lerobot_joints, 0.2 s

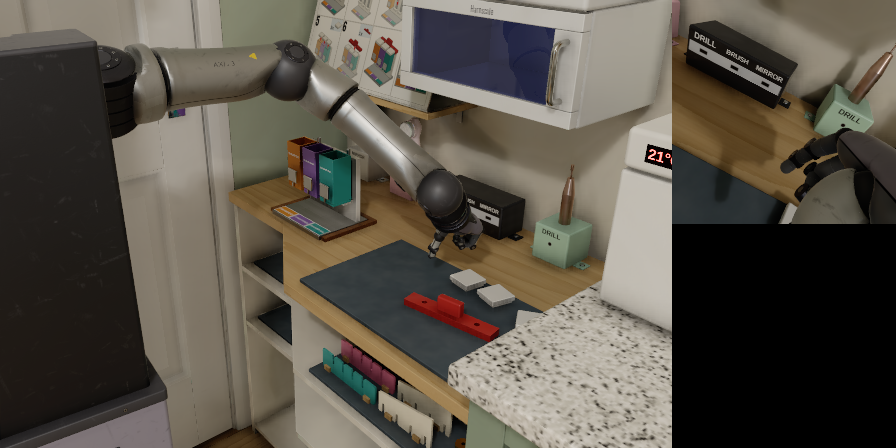R joints 109 84 -69 71 -57 61 101, -36 -690 805, 40 -1 -92, -2 -100 1, 39, tips 13 4 104, 13 75 105, 5 36 62, -8 34 55. Torso joints 767. Base. Camera -837 43 1365, 77 -48 -43, -53 -85 -1
{"j1.pos": 109.3, "j2.pos": 84.2, "j3.pos": -68.9, "j4.pos": 70.5, "j5.pos": -56.6, "j6.pos": 60.9, "j7.pos": 101.5, "grip.pos": 49, "thumb_x.pos": 12.7, "thumb_y.pos": 3.7, "thumb_z.pos": 104.3, "index_x.pos": 12.9, "index_y.pos": 75.1, "index_z.pos": 104.7, "middle_x.pos": 5.3, "middle_y.pos": 36.4, "middle_z.pos": 62.0, "ring_x.pos": -8.4, "ring_y.pos": 34.1, "ring_z.pos": 55.1, "t1.pos": 767.1, "forward.pos": 0.0, "left.pos": 0.0, "turn_left.pos": 0.0}

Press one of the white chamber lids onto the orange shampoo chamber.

{"j1.pos": 112.7, "j2.pos": 102.2, "j3.pos": -65.8, "j4.pos": 49.7, "j5.pos": -64.9, "j6.pos": 62.1, "j7.pos": 108.9, "grip.pos": 49, "thumb_x.pos": 12.7, "thumb_y.pos": 3.8, "thumb_z.pos": 104.3, "index_x.pos": 12.6, "index_y.pos": 75.7, "index_z.pos": 104.9, "middle_x.pos": 5.3, "middle_y.pos": 36.4, "middle_z.pos": 62.1, "ring_x.pos": -8.4, "ring_y.pos": 34.0, "ring_z.pos": 55.0, "t1.pos": 767.1, "forward.pos": 0.1, "left.pos": 0.0, "turn_left.pos": 0.0}
